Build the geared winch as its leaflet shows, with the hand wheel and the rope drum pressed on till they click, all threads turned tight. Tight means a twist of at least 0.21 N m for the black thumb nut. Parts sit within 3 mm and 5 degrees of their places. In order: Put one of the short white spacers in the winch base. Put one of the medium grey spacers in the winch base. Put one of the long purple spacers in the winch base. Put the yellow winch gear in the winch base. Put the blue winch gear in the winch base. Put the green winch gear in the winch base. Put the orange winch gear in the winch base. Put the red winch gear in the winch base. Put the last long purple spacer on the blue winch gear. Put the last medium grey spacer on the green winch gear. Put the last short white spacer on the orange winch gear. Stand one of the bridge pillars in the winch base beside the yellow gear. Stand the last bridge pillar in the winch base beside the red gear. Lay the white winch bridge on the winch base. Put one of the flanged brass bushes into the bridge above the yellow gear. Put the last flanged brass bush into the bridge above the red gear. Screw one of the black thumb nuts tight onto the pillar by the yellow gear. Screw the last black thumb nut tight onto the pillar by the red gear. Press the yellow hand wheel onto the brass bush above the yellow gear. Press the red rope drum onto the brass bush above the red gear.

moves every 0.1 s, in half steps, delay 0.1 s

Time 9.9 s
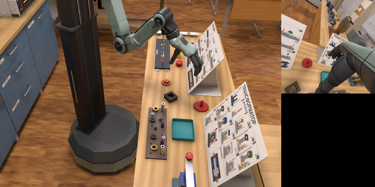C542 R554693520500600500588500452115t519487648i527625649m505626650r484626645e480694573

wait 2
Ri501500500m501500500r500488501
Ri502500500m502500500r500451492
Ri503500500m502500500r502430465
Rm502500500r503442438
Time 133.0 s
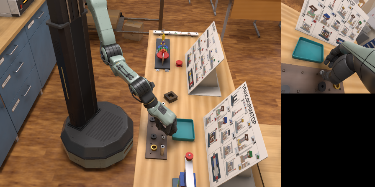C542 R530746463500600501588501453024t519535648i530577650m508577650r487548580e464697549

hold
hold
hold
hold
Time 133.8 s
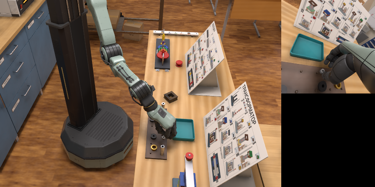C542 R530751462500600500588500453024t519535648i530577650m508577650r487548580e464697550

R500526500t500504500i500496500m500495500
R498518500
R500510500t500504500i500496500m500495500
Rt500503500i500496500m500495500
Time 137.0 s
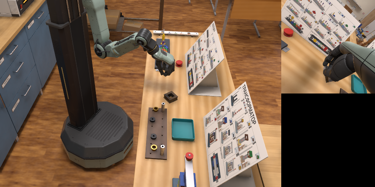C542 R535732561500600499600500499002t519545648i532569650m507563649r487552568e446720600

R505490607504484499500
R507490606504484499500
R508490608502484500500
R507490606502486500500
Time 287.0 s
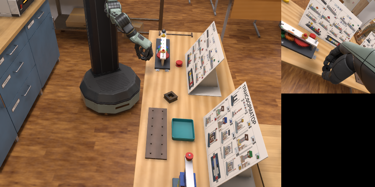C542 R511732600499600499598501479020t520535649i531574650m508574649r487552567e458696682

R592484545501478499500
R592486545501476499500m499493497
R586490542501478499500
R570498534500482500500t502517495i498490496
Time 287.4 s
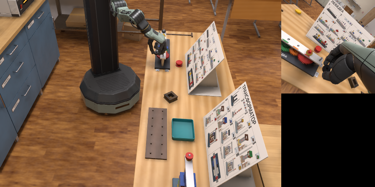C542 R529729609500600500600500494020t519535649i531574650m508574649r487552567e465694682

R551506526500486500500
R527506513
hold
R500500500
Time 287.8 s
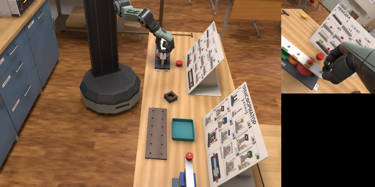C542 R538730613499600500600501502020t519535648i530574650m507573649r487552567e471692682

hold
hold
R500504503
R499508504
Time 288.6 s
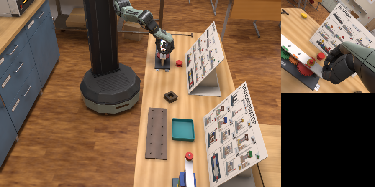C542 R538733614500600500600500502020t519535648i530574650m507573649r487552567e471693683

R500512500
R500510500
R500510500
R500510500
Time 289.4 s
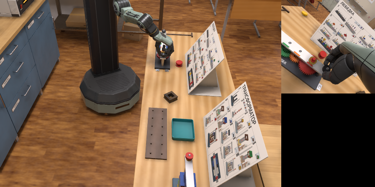C542 R538737614500600500600500502020t519535648i530574650m507573649r487552567e471694684

hold
hold
R501500499500512500500
R500500497500530500500
R500500497499550499500
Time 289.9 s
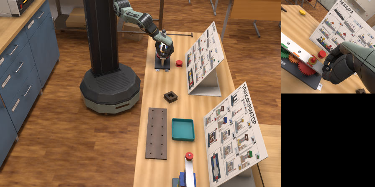C542 R538737614499600500600501491020t519535648i530574650m508573649r487552567e470696686

R500500497499566499500
R500500497500572500500
R500500497500570500500
R501500499499568499500
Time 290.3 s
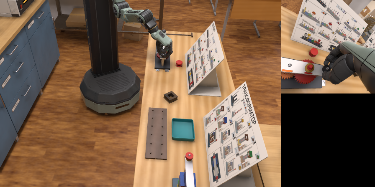C542 R538737613500600501586500448020t519535648i530574650m508573649r487552567e469703695

R501500499499564501500t501513497i499493498m500495498
R504502496506540506500t501505499i500498499m500499499
R506506492513514510500t500499500i500501500m500501500
R510510490518502516500
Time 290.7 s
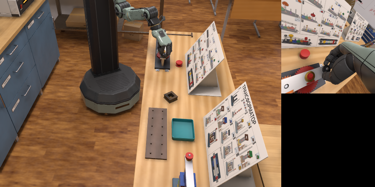C542 R538737613497600505560506420022t518532649i531574649m508573649r487552567e472704699

R513512487521498519500i500502500m500502500
R517512489523498517500t501502499i500502500m500502500
R517512492521498516500t501502499i500504500m500503500
R516512490521498516500t502502499i500508501m500508501r500498503
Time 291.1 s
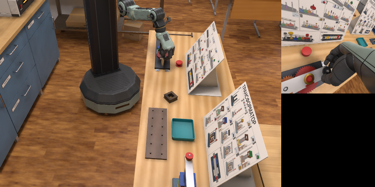C542 R540739612486597519559524423032t517525649i531576649m508575649r487552567e478696691

R516510490520498514500t503501499i500510501m500511501r500497507
R523506495511500509500t504502499i500509500m500510501r500497508
R528502495t504506499r500499507
R530500487t503509499r500500505
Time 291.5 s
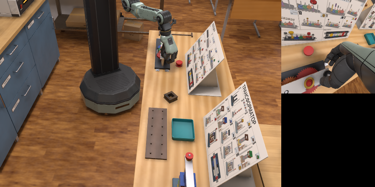C542 R544741611477593530556538426052t521516649i531587650m508587650r487548576e486684683

R523498478t501511499r500500504
R509498469t499510499
R496500467t497508499
R485502473t495505500
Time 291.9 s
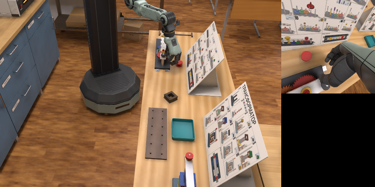C542 R547741605477593530556537426042t525527648i531588650m508588650r487548580e489677678

R476500481t493501500
R472500491t495497501
R470500501t497495501
R472502514t497492501
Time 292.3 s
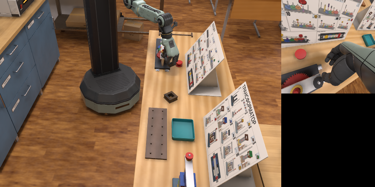C542 R542740602478593529556537426037t519532647i531588650m508588650r487548580e486678677

R477504525t498489501
R490502532t501489501
R503502534t503489501
R517502531t505491501
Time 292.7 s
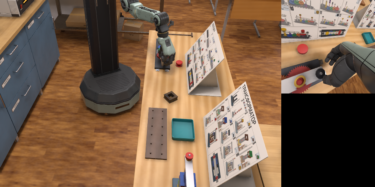C542 R538741607478593529556537426047t513522648i531588650m508588650r487548580e483685682

R525500526t507495501
R531500514t508500501
R533500502t507504501
R528500489t505507500
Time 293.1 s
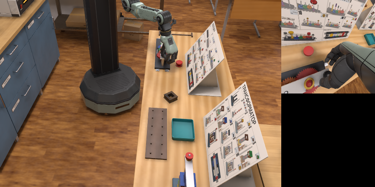C542 R544741611477593530556537426054t521515649i531588650m508588650r487548580e486684683

R520500478t502508500
R506498472t500508499
R496498470t497508499
R485500473t495507499
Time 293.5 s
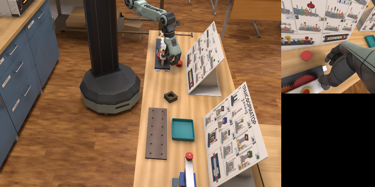C542 R547741606477593530556538426048t527521649i531588650m508588650r487548580e489678679

R475500477t492504500
R469502488t490500500
R467502501t492496500
R469502514t493493500
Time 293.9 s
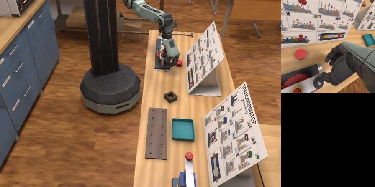C542 R542741602478593529556537426036t520533648i531588650m508588650r487548580e486678677

R476504527t495489501
R490502532t499490501
R503502534t502490501
R515502530t505493501
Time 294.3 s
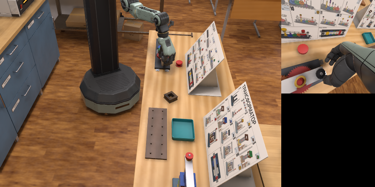C542 R539741607478593529556537426046t512523648i531588650m508588650r487548580e483685682

R524502524t508496501
R530500513t510500501
R531500503t509504501
R521498499t507508500
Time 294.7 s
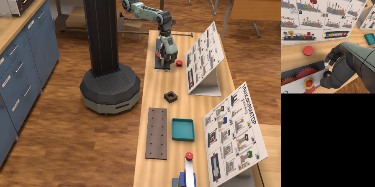C542 R544741611477593530556537426055t520514649i531588650m508588650r487548580e486684683

Rt503509500
R499500499t501509499
Rt499506499
R500500497t498505499
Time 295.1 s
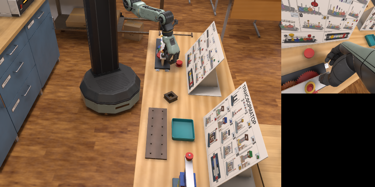C542 R545741611477593530556537426047t524522649i531588650m508588650r487548580e487683682

R507500487t496504499
R513500479t495504500
R509500472t494504500
R497500469t493503500
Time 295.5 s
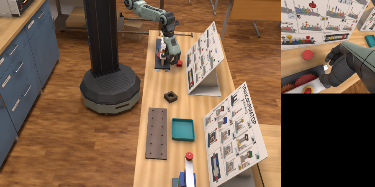C542 R547741608477593530556537426045t524524649i531588650m508588650r487548580e488680680

R483500472
R473500479t491499499
R469500491t493496500
R469500503t495493500
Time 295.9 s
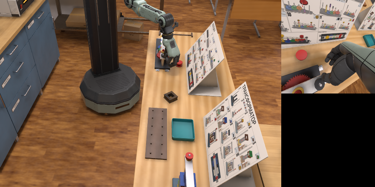C542 R544741602478593530556537426038t519531648i531588650m508588650r487548580e488676676

R472502517t497491501
R480502525t500491501
R493504530t502492501
R505502531t504494501
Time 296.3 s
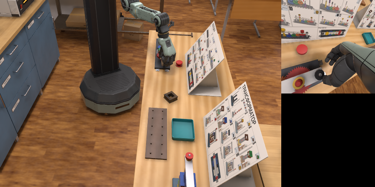C542 R539741605478593529556537426044t513525648i531588650m508588650r487548580e484683679

R515502530t506495500
R525500523t508498500
R530500510t508502500
R531500497t507506500
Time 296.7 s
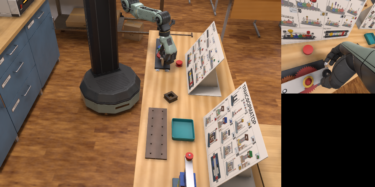C542 R542742611478593529556537426054t517515649i531588650m508588650r487548580e484686683

R528498486t505508500
R520498478t503509500
R507498470t500509500
R495500469t497508499
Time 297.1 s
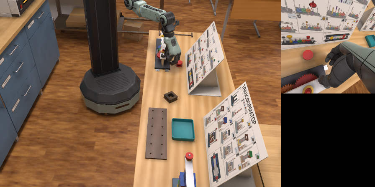C542 R547742608477593530556538426049t525520649i531588650m508588650r487548580e488680680

R485500473t495507499
R476500479t492504499
R468502490t490499500
R466502503t492496501
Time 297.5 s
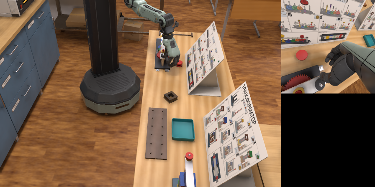C542 R544741603478593530556537426038t523531648i531588650m508588650r487548580e488676676

R470504515t494492501
R480502525t496489502
R491502531t500490501
R504502533t503491501
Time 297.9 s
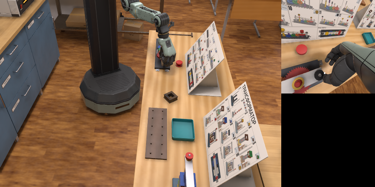C542 R539742606478593529556537426043t513526648i531588650m508588650r487548580e483684681

R517502531t506493501
R527500524t508496501
R531500512t509500501
R533500499t508505500
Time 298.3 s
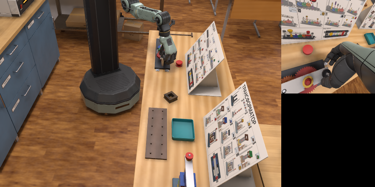C542 R543742611478593530556537426054t517515649i531588650m508588650r487548580e485685683

R528500486t506507500
R520500480t503509499
R509498483t500510499
Rt498509499
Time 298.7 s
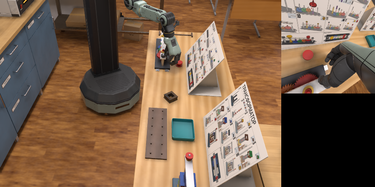C542 R547742608477593530556538426049t525520649i531588650m508588650r487548580e489679680

Rt496507499
Rt495505499
Rt494504499
Rt494502500
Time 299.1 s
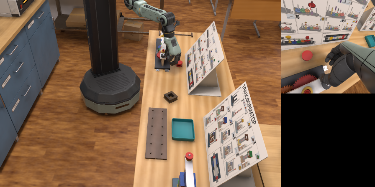C542 R547742608478593530556537426043t523526648i531588650m508588650r487548580e489679680

Rt494501500
Rt493500500
R497502497
R509502492t492499500
R517502486t492499500
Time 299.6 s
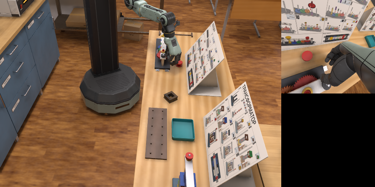C542 R548742607478593530556537426043t520526649i531588650m508588650r487548580e490678679

R513498499496498496500t494498500
R501496518489498491500t499499500
R497496531487500490500t503499500m501500500
R494494534487500490500t504498500
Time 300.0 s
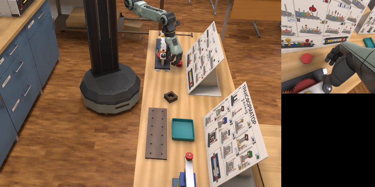C542 R550741609482596523558529424044t516525649i531588650m508588650r487548580e487685684

R484494530486500489500
R470496527485500487500t502500500
R460494522482500484500t501502500i500499500m500497500
R452490511477498483500t501501500i500501500m500499500
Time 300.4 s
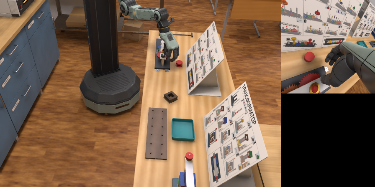C542 R544740614492599510560513421044t519524649i531588650m509587650r487548580e477700696

R449490500479492484500t501510499i500496500m499495499r500500499
R468496496489468489500t502521496i499490499m499490497r500500496
R490500496497444497500t502530491i499484497m499485495
R500500497500434500500t499494501i500501500m500503501r500500502
